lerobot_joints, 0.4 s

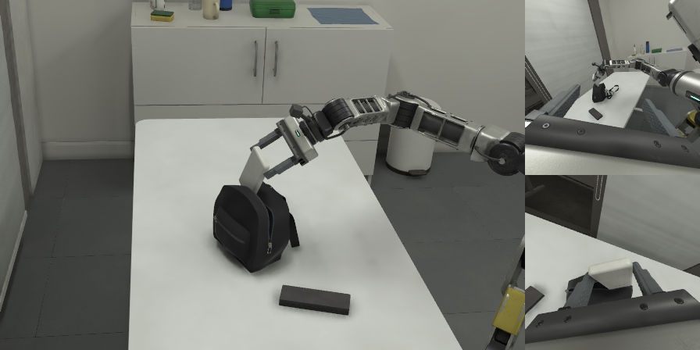R joints 2 96 11 86 -123 61 -166, 472 -669 252, 60 -57 -56, -36 -82 45, 68. L joints 80 32 -33 83 -42 78 -64, 429 67 437, -22 -97 -7, -87 23 -43, 110. Torso joints 265. Camera 1678 181 1008, -72 -51 -47, -60 80 5
{"right_j1.pos": 1.7, "right_j2.pos": 95.8, "right_j3.pos": 11.2, "right_j4.pos": 86.4, "right_j5.pos": -123.2, "right_j6.pos": 61.4, "right_j7.pos": -165.8, "right_grip.pos": 61, "left_j1.pos": 80.1, "left_j2.pos": 32.3, "left_j3.pos": -33.3, "left_j4.pos": 83.0, "left_j5.pos": -41.9, "left_j6.pos": 77.6, "left_j7.pos": -63.8, "left_grip.pos": 100, "t1.pos": 264.8}

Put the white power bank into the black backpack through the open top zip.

{"right_j1.pos": -2.0, "right_j2.pos": 87.5, "right_j3.pos": 11.7, "right_j4.pos": 89.7, "right_j5.pos": -138.1, "right_j6.pos": 61.2, "right_j7.pos": -163.4, "right_grip.pos": 52, "left_j1.pos": 80.0, "left_j2.pos": 32.3, "left_j3.pos": -33.2, "left_j4.pos": 83.1, "left_j5.pos": -41.9, "left_j6.pos": 77.6, "left_j7.pos": -63.8, "left_grip.pos": 100, "t1.pos": 265.1}
